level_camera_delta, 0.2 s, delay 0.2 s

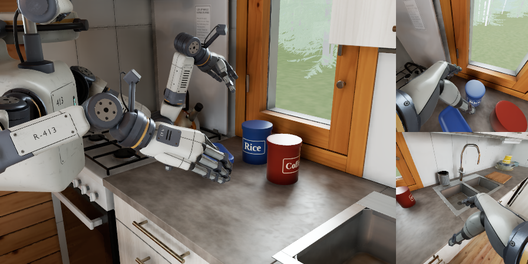R -7 297 679, 27 80 54, 95 -13 -28, 96, tips 15 -12 123, 21 103 125, 4 106 126, -12 107 122, -28 104 103. L 108 243 1209, 59 81 4, -12 14 -98, 96, tips 15 12 123, 21 -105 124, 4 -106 125, -12 -107 122, -28 -104 102. Camera 534, -1 32 95, 100 2 0

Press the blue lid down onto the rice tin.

R500500500t500500500i500503499m500500500r500500500l500501500 L493493497500500500500t500499501i500500500m500500500r500500500l500500500
